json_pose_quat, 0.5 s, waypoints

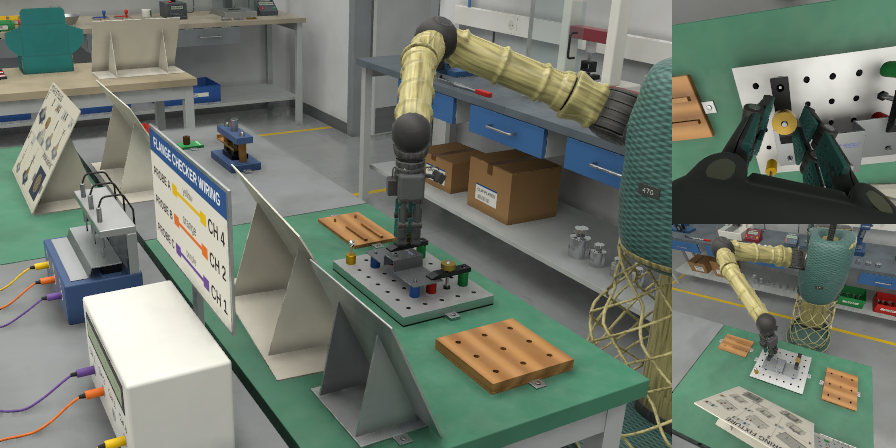R 766 -184 88, 0 1 -100, 45 89 1, 36. Camera 1745 1141 753, -48 -80 -37, -86 51 1
{"arm": {"position": [0.766, -0.184, 0.088], "rotation": [0.001, -0.233, -0.972, -0.003], "gripper": 0.036}}

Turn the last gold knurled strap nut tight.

{"arm": {"rotation": [0.001, 0.165, -0.986, -0.005], "gripper": 0.001}}
